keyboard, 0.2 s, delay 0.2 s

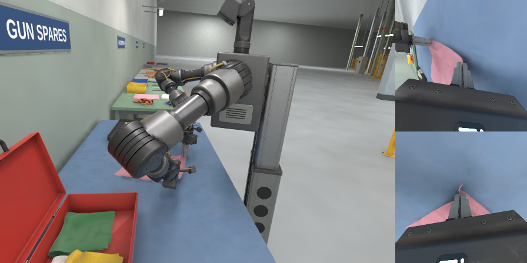R -32 529 1182, -5 100 -7, 81 0 -59, 3. L -55 523 922, 12 62 78, -9 79 -61, 2. Base. Camera 1351, 2 32 95, 100 -7 0

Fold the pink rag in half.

R> x3 L> x2
